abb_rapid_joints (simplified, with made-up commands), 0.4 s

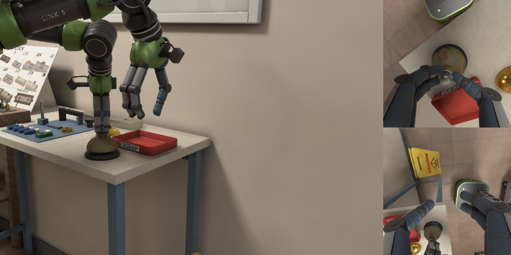R joints 25 -3 113 20 -80 147, 457 -364 1054, -7 -1 -100, -98 -16 7, 45, tips 0 -31 146, 12 30 146, -12 30 146. L joints -43 28 57 -33 -93 -74, 500 -113 960, -5 -10 -99, 48 87 -11, 16, tips 0 16 144, 12 -16 146, -12 -17 146. Torso joints 836. Base. Camera 11 -927 1196, 70 68 -24, 70 -71 4
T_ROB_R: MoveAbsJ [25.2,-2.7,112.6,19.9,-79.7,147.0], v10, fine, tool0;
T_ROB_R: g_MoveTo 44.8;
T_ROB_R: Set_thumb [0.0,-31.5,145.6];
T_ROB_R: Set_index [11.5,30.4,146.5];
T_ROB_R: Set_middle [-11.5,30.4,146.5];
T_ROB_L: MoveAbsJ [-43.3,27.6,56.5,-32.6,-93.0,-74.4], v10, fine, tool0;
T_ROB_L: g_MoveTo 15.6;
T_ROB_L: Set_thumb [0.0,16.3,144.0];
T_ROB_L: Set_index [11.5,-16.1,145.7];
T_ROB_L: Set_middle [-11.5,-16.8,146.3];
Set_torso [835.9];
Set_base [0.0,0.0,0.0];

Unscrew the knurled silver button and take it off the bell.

T_ROB_R: MoveAbsJ [25.2,-2.6,112.5,19.8,-79.8,147.1], v10, fine, tool0;
T_ROB_R: g_MoveTo 45.4;
T_ROB_R: Set_thumb [0.0,-31.4,144.8];
T_ROB_R: Set_index [11.5,30.8,146.2];
T_ROB_R: Set_middle [-11.5,30.8,146.2];
T_ROB_L: MoveAbsJ [-40.9,34.8,44.1,-15.8,-109.0,-29.2], v200, fine, tool0;
T_ROB_L: g_MoveTo 1.0;
T_ROB_L: Set_thumb [0.0,-7.2,132.4];
T_ROB_L: Set_index [11.5,1.9,138.7];
T_ROB_L: Set_middle [-11.5,3.6,138.0];
